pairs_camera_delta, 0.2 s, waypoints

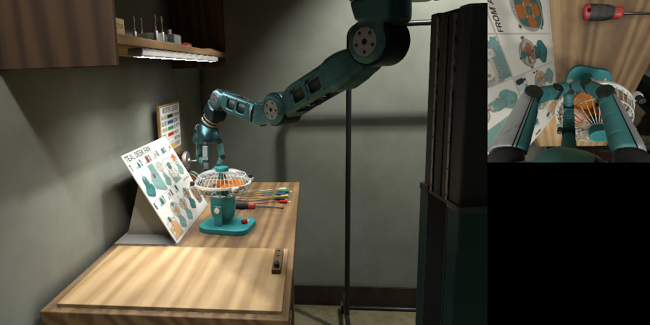R -115 26 1603, 3 98 17, 79 8 -61, 6, tips 0 -8 150, 12 7 151, -11 6 151. Base. Camera 495, -3 -98 -19

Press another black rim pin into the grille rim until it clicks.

position x=+0 y=+0 z=+0 rotation rx=+0.5 ry=-0.2 rz=+0.0 grip=+34 thumb thumb_x=+0 thumb_y=+29 thumb_z=-22 index index_x=-39 index_y=-22 index_z=-38 middle middle_x=+38 middle_y=-22 middle_z=-36 | base forward=+0 left=+0 turn_left=+0.0
